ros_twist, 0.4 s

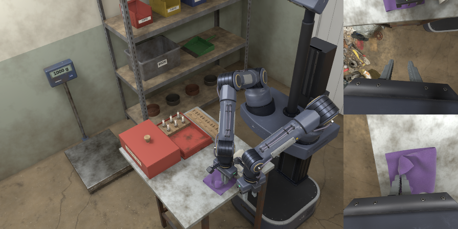R 534 92 31, 0 0 -100, 7 -100 0, 4. L 555 266 122, 0 0 -100, -99 16 0, 35. Base. Camera 1198 813 1301, -38 -66 -65, -82 57 -9

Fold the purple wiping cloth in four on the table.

right_twist: {linear: {x: 0.002, y: -0.001, z: 0.001}, angular: {x: 0.00, y: -0.01, z: 0.00}}
right_gripper: {position: 0.043}
left_twist: {linear: {x: 0.000, y: 0.000, z: 0.000}, angular: {x: 0.00, y: 0.00, z: 0.00}}
left_gripper: {position: 0.035}
cmd_vel: {linear: {x: 0.000, y: 0.000}, angular: {z: 0.000}}
